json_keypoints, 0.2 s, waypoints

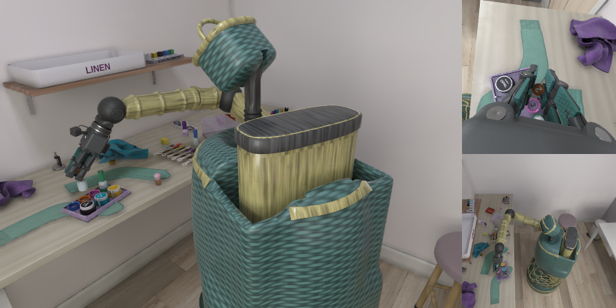R 472 412 117, -4 64 -77, 100 6 0, 17. Base. Camera -613 392 597, 81 -40 -42, -46 -89 -4
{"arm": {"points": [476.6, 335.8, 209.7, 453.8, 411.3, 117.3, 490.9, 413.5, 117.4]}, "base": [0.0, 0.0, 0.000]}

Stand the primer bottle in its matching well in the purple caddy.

{"arm": {"points": [467.5, 337.3, 202.3, 446.2, 412.7, 110.0, 477.7, 415.0, 110.0]}}
